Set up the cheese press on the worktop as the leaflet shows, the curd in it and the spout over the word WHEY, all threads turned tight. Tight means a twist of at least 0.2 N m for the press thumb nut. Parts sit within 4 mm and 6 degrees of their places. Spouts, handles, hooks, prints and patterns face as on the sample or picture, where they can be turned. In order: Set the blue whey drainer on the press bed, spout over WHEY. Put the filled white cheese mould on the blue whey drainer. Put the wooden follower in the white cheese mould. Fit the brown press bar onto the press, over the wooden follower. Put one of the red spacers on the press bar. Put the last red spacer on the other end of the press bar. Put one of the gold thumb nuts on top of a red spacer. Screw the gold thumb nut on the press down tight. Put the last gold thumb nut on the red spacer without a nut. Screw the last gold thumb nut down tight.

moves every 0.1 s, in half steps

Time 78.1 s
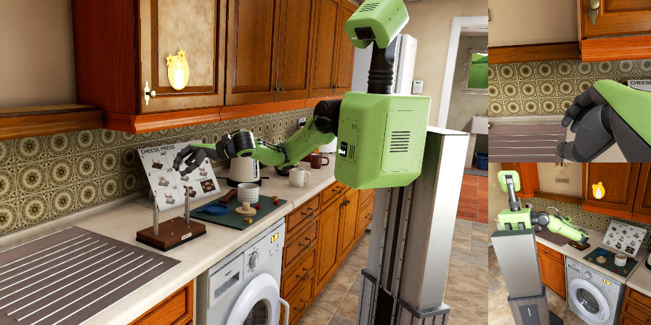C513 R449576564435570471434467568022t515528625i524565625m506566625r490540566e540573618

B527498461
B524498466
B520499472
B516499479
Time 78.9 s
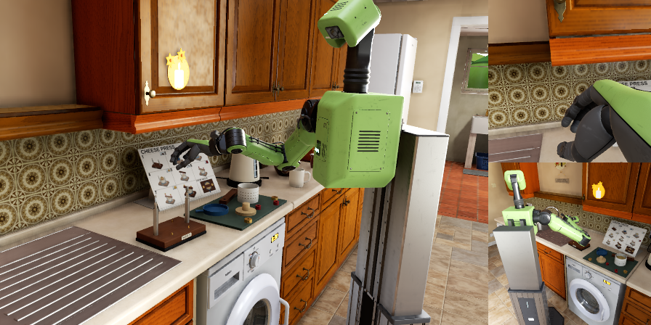C513 R443576581431570481445467577022t515528625i524565625m506566625r490540566e541574620

hold
hold
hold
hold
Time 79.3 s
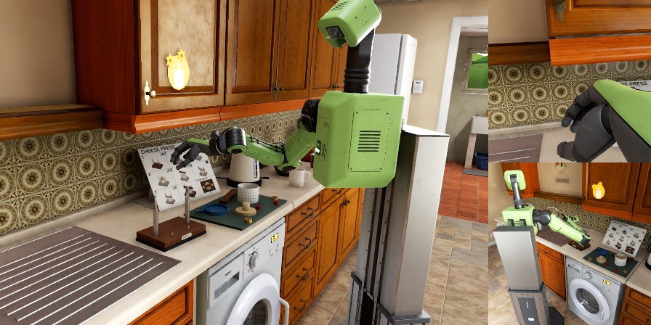C513 R444576581431570481445467577022t515528625i524565625m506566625r490540566e542575621

hold
hold
hold
R499514521498512495500
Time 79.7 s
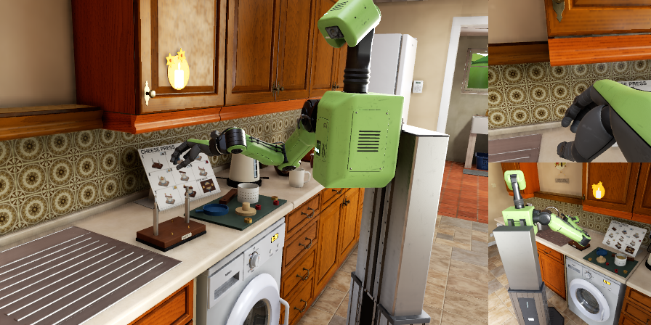C513 R444576582431570481445467577022t515528625i524565625m506566625r490540566e542574621

R495528543493526489500
R492536557493534485500
R491536559493534485500
R493536559493536485500
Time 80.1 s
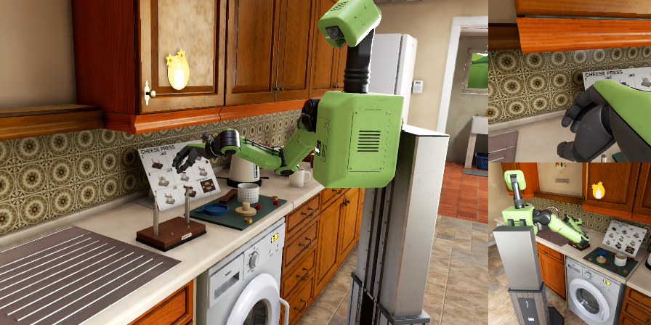C513 R443583593435576492460476588022t515528625i524565625m506566625r490540566e540579617

R495536560493536485500
R495536560493536485500
R495534560493534485500
R495534560494534483500
